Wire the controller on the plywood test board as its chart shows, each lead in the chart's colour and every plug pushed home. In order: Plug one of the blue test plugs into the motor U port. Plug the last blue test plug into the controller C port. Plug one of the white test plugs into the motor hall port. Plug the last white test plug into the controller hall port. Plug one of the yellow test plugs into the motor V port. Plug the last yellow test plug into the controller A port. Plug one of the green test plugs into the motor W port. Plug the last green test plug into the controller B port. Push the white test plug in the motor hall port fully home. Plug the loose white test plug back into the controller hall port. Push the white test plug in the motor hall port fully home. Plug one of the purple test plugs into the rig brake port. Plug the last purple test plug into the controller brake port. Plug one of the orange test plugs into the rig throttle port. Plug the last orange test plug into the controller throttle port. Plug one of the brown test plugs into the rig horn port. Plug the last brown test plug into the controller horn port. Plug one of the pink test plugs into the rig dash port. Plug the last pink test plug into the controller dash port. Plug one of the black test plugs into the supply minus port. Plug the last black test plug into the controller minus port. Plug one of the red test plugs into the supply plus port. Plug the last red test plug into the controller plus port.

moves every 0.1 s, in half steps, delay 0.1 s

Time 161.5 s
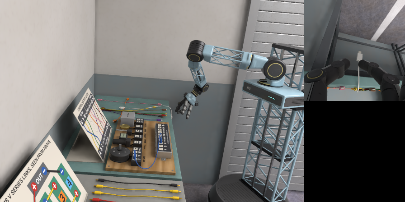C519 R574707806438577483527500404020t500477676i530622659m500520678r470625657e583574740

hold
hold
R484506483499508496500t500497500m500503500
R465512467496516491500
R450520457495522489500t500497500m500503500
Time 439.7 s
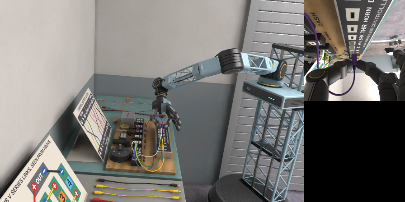C519 R530664630505562421600492501005t500484674i530595676m500513677r470595676e611567627

Re499488504
R501500498
hold
hold
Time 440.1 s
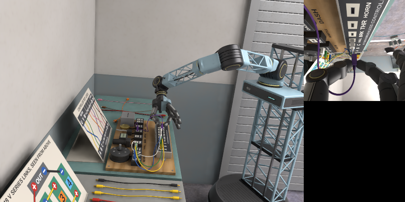C519 R530663630505562421600492501005t500484674i530595676m500513677r470595676e610562629

R500480500
R504462501
R527460501
R551474500
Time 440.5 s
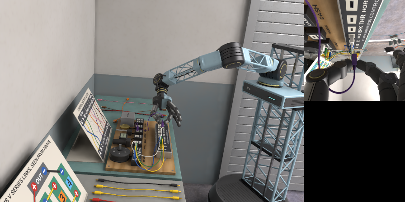C519 R531658630505562421600492501005t500484674i530595676m500513677r470595676e611559629

R553488499
R541496500e522490482
R523500501e512500489
hold
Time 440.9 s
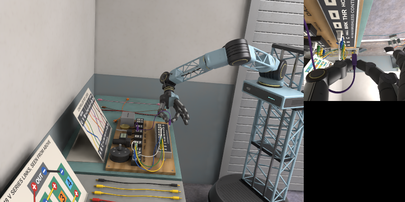C519 R541656630505562421600492500005t500484674i530595676m500513677r470595676e617554625

hold
hold
R480500501
R465500500
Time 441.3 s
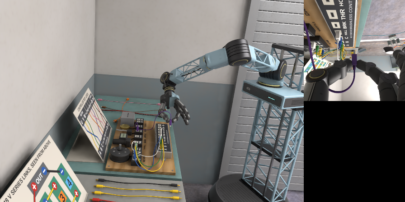C519 R541656630505562421600492501005t500484674i530595676m500513677r470595676e617554624

R474500502
R500500500
R535500500500500500500e515482492
R562500501e522454497
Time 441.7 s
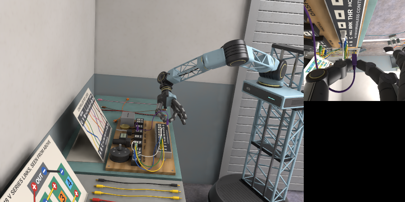C519 R538656630506562422600492501005t500484674i530595676m500513677r470595676e615555626

R575498502e529450493
R575498502
R562500499
R543500500
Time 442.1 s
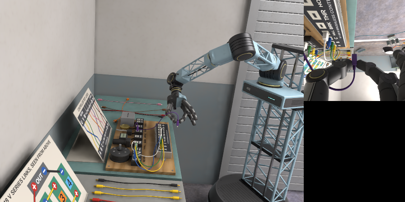C519 R553656631505562421600492500005t500484674i530595676m500513677r470595676e621547624

R523500501
R506500500
hold
hold
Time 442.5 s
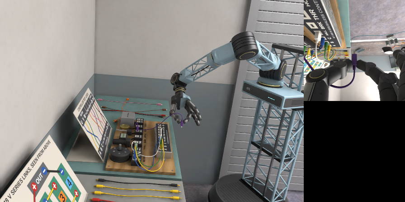C519 R557656630506562421600492501005t500484674i530595676m500513677r470595676e624545622

hold
R482500502
R458502504499502502500
R432504509497502503500
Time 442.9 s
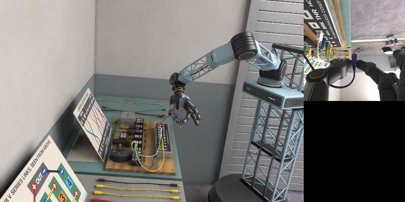C519 R555656631506562421600492501005t500484674i530595676m500513677r470595676e623545623

R414506511495502505500e452532532
R406512511495504505500e449540535
R411522508497504505500e453542534
R438542501497504505500e461546526
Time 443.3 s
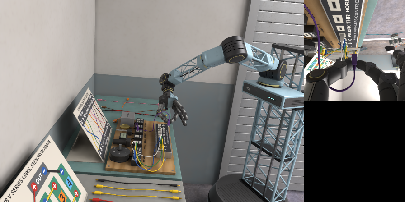C519 R536658633503559420600495500005t500484674i530595676m500513677r470595676e613552629

R468560496e474548513
R490558492e486542501
R499542494
R501524498
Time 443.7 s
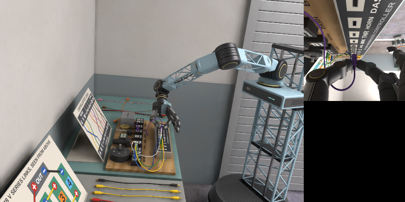C519 R530669632502559419600496499005t500484674i530595676m500513677r470595676e607561633

hold
hold
Rt500519492m500467482
hold
hold
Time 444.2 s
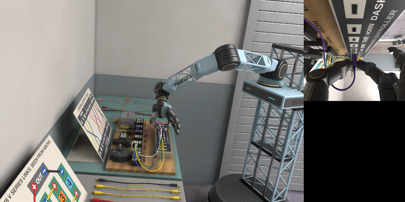C519 R530671631501559419600497498005t500484674i530595676m500513677r470595676e607563633

R500504500500504500500
R500510502500508500500
R500514502498508500500
R500512500
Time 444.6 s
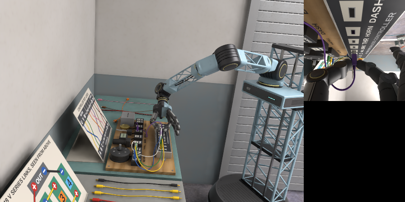C519 R530672632498559419600497495005t500484674i530595676m500513677r470595676e607563632

R500512500
R500510500
R500508500
R500508500
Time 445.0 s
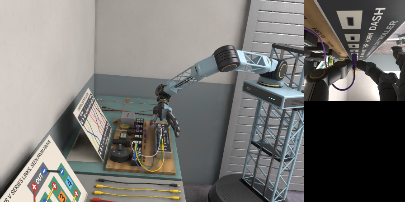C519 R530674632497558419600497494005t500484674i530595676m500513677r470595676e606565633

hold
hold
hold
R500500500
R500494498
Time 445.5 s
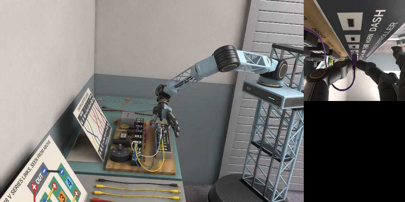C519 R529675632497558418600497494005t500485674i530595676m500513677r470595676e606565633

R501494496
R501494496
R501498496
R500500498
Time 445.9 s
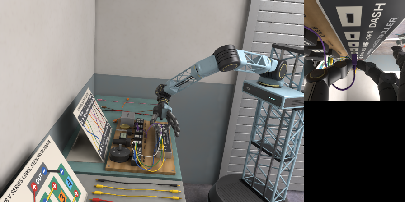C519 R530674631497558419600497494005t500484674i530595676m500513677r470595676e607564633

R500504500
R500506500
R500508500
R500508502
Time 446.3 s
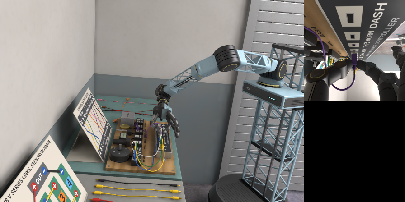C519 R529674631497558419600497494005t500484674i530595676m500513677r470595676e607564633

hold
R500508500
hold
hold
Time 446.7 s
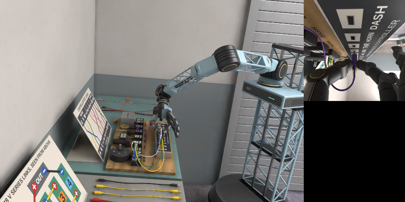C519 R529675631497558418600497494005t500485674i530595676m500513677r470595676e606565633

R500500498
R500494500
R501494504
R502494510
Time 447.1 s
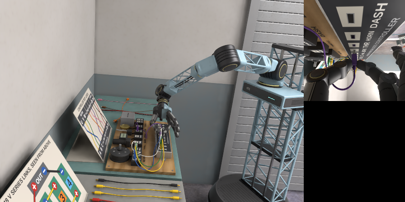C519 R529674631497558419600497494005t500484674i530595676m500513677r470595676e607564633

R502498508
R500502502
R500504500
R500506500
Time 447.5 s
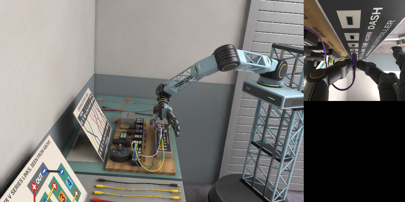C519 R530674632497558419600497494005t500484674i530595676m500513677r470595676e606564633

R500508500
R500508500
hold
hold
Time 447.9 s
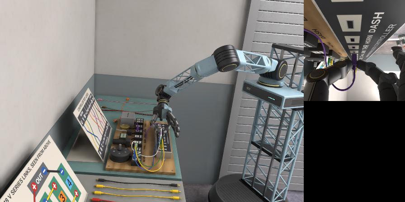C519 R530675632497558419600497494005t500484674i530595676m500513677r470595676e606565633

R500504500
hold
R500506500
R500510500
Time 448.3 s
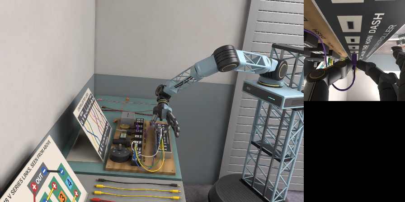C519 R530675632497558418600497494005t500484674i530595676m500513677r470595676e606565633

R502516500
R502520500
R501520498
R501524498t500520491m500468483
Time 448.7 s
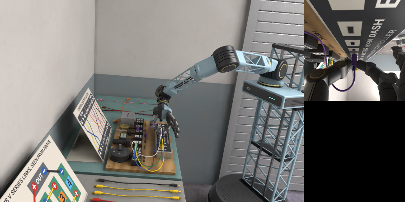C519 R530676632497557418600497494005t500485674i530595676m500513677r470595676e605566634

R501526498
hold
hold
R501506496
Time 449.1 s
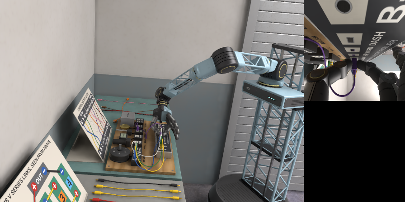C519 R530679633497558418600497494005t500484675i530595676m500513677r470595676e605567634

hold
Rt500515493m500475488
R501504496t500505498m500491497
R501502496t500499500m500500501e508504490
R501500496m500501500
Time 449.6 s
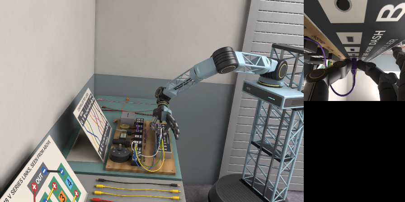C519 R530679633497558419600497494007t500483675i530595676m500513677r470595676e605567634

hold
R500500500t500500499m500501499
R500498502t500498500m500501500
R501490496m500501500
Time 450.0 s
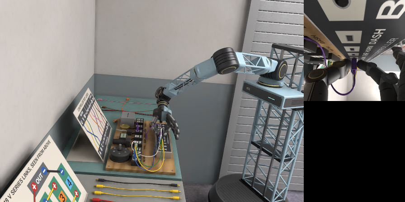C519 R530679632497558419600497494010t500482675i530595676m500515677r470595676e606568633

R501482487
R501486489
R501494496
hold
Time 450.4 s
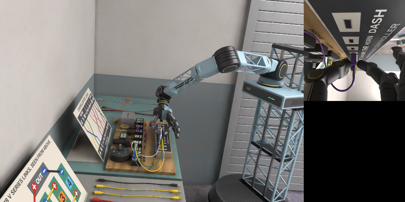C519 R530676630497558419600497494012t500480675i530595676m500516677r470595676e607566632

hold
Rt500500501i500530481m500500501r500530481
Rt500503501m500497501
R500498500
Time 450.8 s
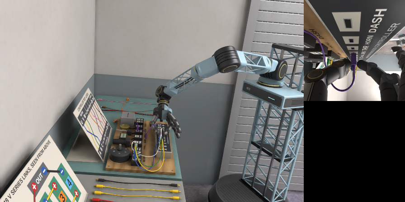C519 R530676630497558419600497494013t500480675i530609669m500516678r470610668e607566632

Rt500504500m500495500
Rt500501500m500498500
Rt500509497i500499501m500486494r500499501
Rt500517492i500495504m500474486r500495504
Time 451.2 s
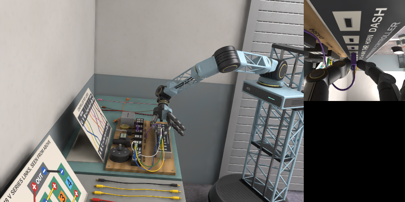C519 R530676630497558419600497494009t500482676i530624657m500514679r470625657e607565632

R500502500t500523489i500492506m500465480r500491508
R500506500i500492506m500467481
R500512502t500523489i500492506m500466481r500492506
R500518502i500492505r500492506
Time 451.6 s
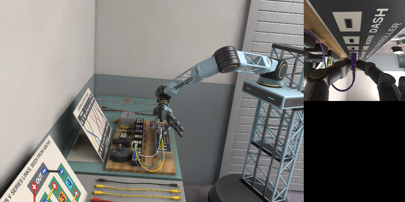C519 R530676630497558419600497494005t500484675i530617663m500512677r470617663e607566632

R500522502500500500500i500492505r500492506
R502518501i500492505r500492505
Ri500492505r500496502
Ri500492505
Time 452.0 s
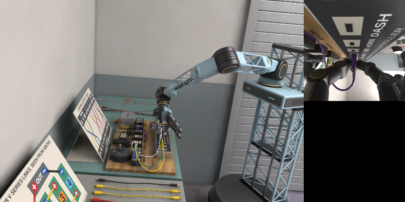C519 R530677630497557418600497494005t500484675i530607670m500512677r470607671e606567633

Ri500492504r500496502
R501514504i500492504r500494503
R501506504i500494503r500493504
R503500503
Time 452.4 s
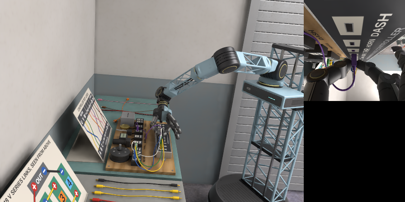C519 R530677630497557418600497494005t500484675i530597675m500512677r470602673e606567632

R503496503r500495502
R501494504
hold
R500496502r500498501
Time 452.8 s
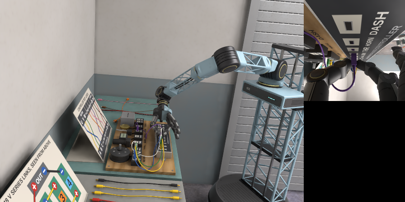C519 R530677630497558418600497494005t500484675i530595676m500512677r470596676e607566632

hold
hold
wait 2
R503492503
hold
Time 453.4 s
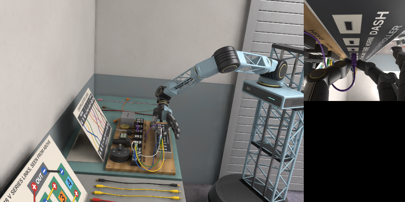C519 R530677630497558418600497494005t500484675i530595676m500512677r470595676e607566632

hold
hold
hold
R500494502
hold
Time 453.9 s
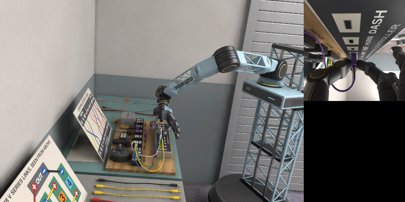C519 R530676630497558418600497494005t500484675i530595676m500512677r470595676e607565632

hold
hold
R502490501
R502484501
R500478502
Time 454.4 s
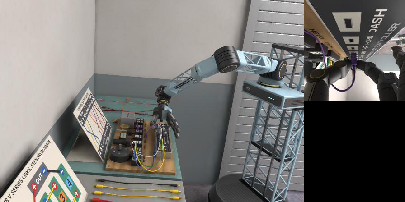C519 R530676630497558418600497494005t500484675i530595676m500512677r470595676e607565632

R500480502
R500484500
R502486500
hold
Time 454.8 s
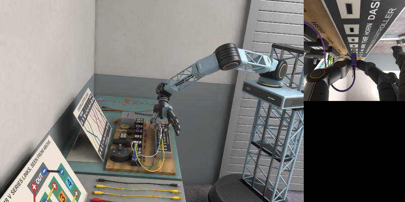C519 R530671631497558418600497494005t500484675i530595676m500512677r470595676e608562632

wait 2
R500500500
hold
R500502498
hold
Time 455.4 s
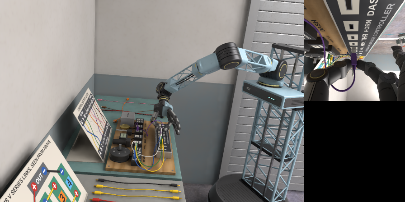C519 R530670631497558418600497494005t500484675i530595676m500512677r470595676e608561632

R500502500
hold
hold
R497506503497492495500
R495510503496484491500
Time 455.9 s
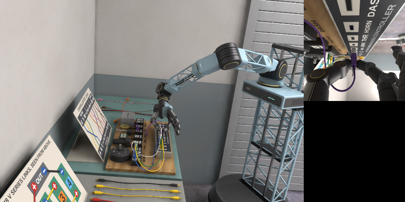C519 R530671630497558418600497494005t500484675i530595676m500512677r470595676e608561632

R493514504496484493500
R496514501497490497500
R500512500
R498508500
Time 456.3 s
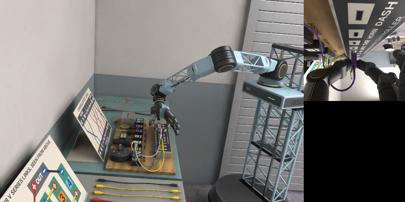C519 R529673631508555417600492504005t500484675i530595676m500512677r470595677e603567637

R500508502
R500508502
R500506500
hold
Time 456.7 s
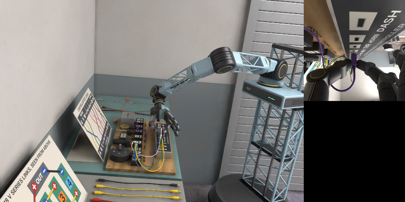C519 R529675631508555417600492504005t500484675i530595676m500512677r470595677e602568637

hold
hold
R500510502
R500516502
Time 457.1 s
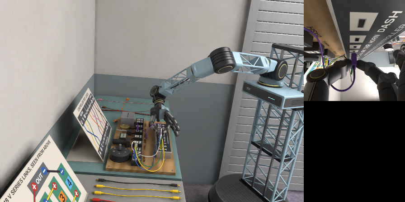C519 R529675631508555417600492504005t500484675i530595676m500512677r470595677e602568637

R500520502e499520496
R502522500
R502524500
R500522502
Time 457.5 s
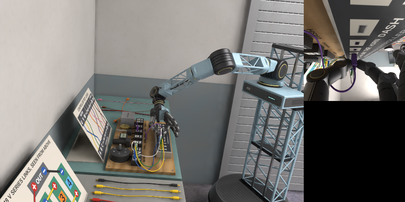C519 R529676631508555417600492504005t500484675i530595676m500513677r470595677e602570637

R501518504
hold
hold
R501508504
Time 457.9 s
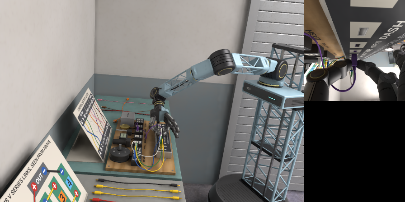C519 R529677630508555417600492505005t500484675i530595676m500513677r470595677e602571637

R501498504
R501494504
R501492504
hold
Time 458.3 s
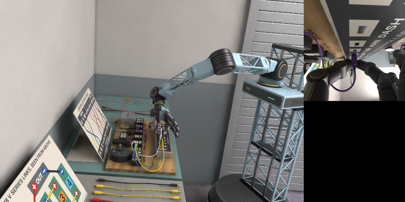C519 R529677631508555417600492504005t500484675i530595676m500513678r470595677e602570637

hold
R500502502
R499508502
R500514502
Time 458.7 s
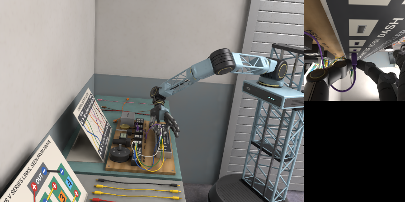C519 R529677631508555417600492504005t500484675i530595676m500513678r470595677e602570637

R500518502
R500518502
hold
hold
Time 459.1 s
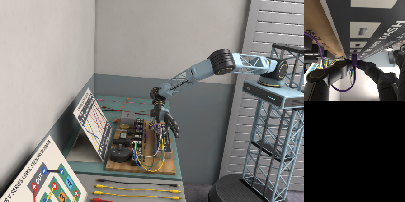C519 R529677630508555417600492504005t500484675i530595676m500513678r470595677e602571637

R501510504t500511496m500481492
R501506504t500499500m500499500
R501504504m500501500
R501502504
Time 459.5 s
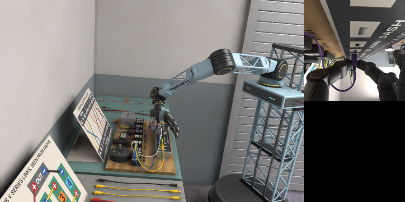C519 R529677631508555417600492504006t500484675i530595676m500514678r470595677e602570637

Rt500500499m500500499
R500498502t500499499m500500499
R500494506t500495499i500502499m500504499r500502499
R499492513t500493500i500515492m500507499r500516492
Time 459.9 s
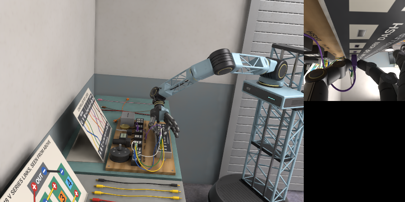C519 R529677631508555417600492504010t500482675i530595676m500515678r470595677e602570637

R497486521t500494501i500519489m500507500r500522487
R498478532t500497501i500519488m500504501r500521486
R497464546t500500501i500516489m500501501r500515489
R497452554i500512491r500510492e487460532
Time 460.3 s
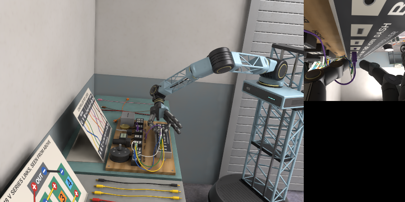C519 R529674635508555417600492504023t500476675i530612667m500522678r470614666e601568639

R500436551i500508494r500506495e489436540
R504422542r500503497e499430531
R506422533e504424532
R506432525i500501499e504428534
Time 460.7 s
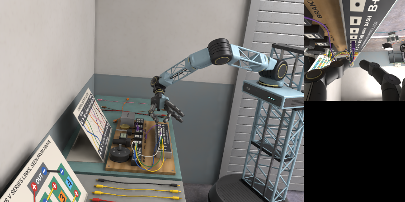C519 R529661646507555417600492504022t500476676i530623658m500522678r470623658e600556646

R505446521i500501499e506446523
R506462515
R503478505
hold
